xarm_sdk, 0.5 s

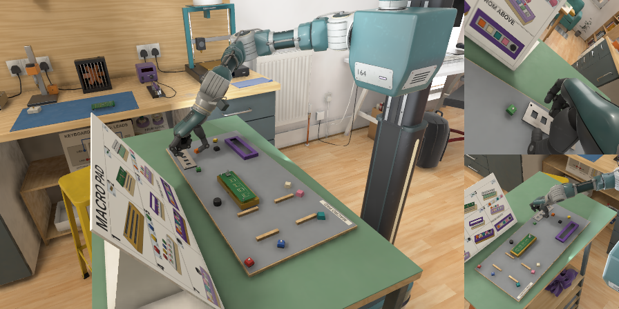R 624 -171 47, 0 3 -100, 100 -2 0, 30, tips 16 16 107, 16 78 108, 6 44 74, -10 40 66, -22 39 59. Base. Camera 846 636 501, -36 -80 -49, -90 44 -6
arm.set_servo_cartesian([624.2, -171.5, 46.7, 179.8, -1.6, 88.7])
arm.set_gripper_position(267)
arm.move_thumb(16.3, 15.6, 107.1)
arm.move_index(16.0, 77.9, 107.6)
arm.move_middle(6.5, 43.5, 74.0)
arm.move_ring(-9.7, 40.2, 65.6)
arm.move_little(-21.5, 39.0, 59.2)
base.move(0.0, 0.0, 0.0)

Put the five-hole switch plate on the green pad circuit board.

arm.set_servo_cartesian([635.9, -213.4, 30.8, 179.7, 0.1, 88.6])
arm.set_gripper_position(265)
arm.move_thumb(16.3, 15.6, 107.0)
arm.move_index(15.5, 77.8, 107.5)
arm.move_middle(6.5, 43.9, 73.4)
arm.move_ring(-9.7, 40.3, 65.7)
arm.move_little(-21.2, 38.3, 59.3)
base.move(0.0, -0.1, 0.0)
